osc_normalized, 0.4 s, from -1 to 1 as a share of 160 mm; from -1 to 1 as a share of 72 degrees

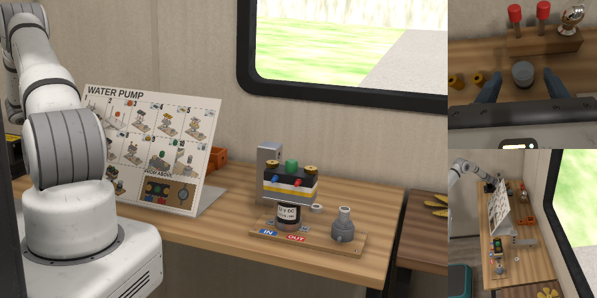R 644 530 91, 84 3 -54, 4 -100 0, 67. Base. Camera -508 -542 566, 85 40 -33, 43 -90 1

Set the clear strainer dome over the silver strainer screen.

[0.120, 0.009, -0.158, 0.000, 0.000, 0.000, -0.21, 0.000, 0.000, 0.000]
